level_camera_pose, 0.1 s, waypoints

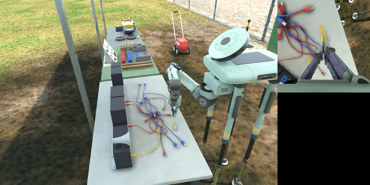R 194 859 1053, 1 100 0, 94 -1 -35, 2. Base. Camera 1808, -4 53 85, 100 7 0
R549715513501600500594499465002 B500500500

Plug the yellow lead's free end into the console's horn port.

R545725521500600500585500447000
